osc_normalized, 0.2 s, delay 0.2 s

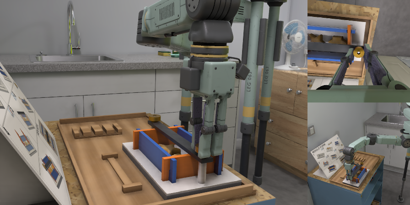R 814 290 901, 0 0 -100, 47 88 0, 27. Base. Camera 1311 523 1095, -80 -56 -22, -57 82 2

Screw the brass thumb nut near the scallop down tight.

[0.000, 0.000, 0.003, 0.004, -0.001, -0.621, 0.69, 0.000, 0.000, 0.000]
